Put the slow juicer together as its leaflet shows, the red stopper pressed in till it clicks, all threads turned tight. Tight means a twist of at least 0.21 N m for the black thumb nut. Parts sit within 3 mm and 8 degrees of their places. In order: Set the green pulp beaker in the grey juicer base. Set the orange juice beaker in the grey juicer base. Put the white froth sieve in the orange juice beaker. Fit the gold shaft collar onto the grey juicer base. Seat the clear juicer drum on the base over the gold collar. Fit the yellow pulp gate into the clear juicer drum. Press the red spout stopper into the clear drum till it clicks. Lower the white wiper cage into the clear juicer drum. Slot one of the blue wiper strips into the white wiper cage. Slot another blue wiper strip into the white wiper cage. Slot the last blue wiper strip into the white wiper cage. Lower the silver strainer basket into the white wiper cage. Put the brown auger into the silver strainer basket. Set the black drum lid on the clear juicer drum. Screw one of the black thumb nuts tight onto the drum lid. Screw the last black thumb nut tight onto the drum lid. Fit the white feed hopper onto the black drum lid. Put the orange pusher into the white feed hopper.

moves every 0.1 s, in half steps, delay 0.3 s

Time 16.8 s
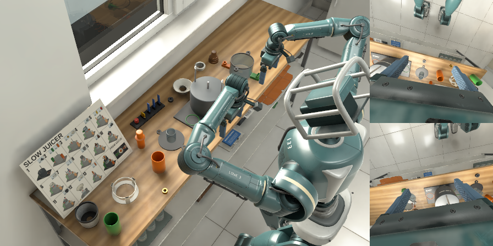C552 R592796544500600500443500418110e667738546 L546791471500600500443500417110e511748407

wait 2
R503500503500504500500
R506498510500510500500
R510496515501516502500
R513494520501520502500e520504495
R518494524501526504500e524506494
R523494529499532504500e529508493
R526494532499538504500e533514494
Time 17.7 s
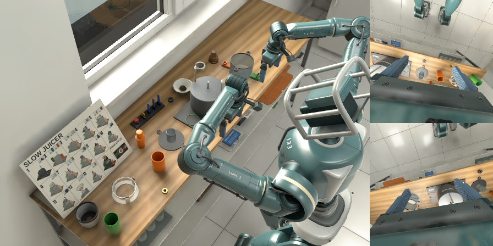C552 R593796547499600500436500423110e668739546 L546791471500600500443500418110e511748407

R530496535498544506500e535518495
R532498536498548506500e537520494
R534500536496550505500e537524494
R536502537494552507500e536530496
R536506535492556508500e538536496
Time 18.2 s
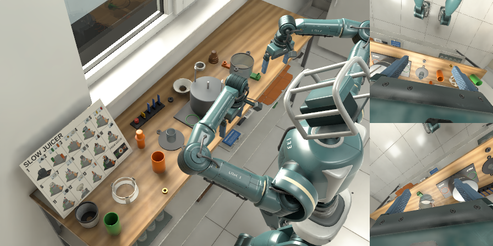C552 R600794555495600500414496450110e677742544 L546791471500600500443500418110e511748407

R535512532490558508500e534540497
R531518529488558505500e529546500
R526522526486558505500e522546502
R521526522484560504500e520550503
R514528518482558503500e513550506
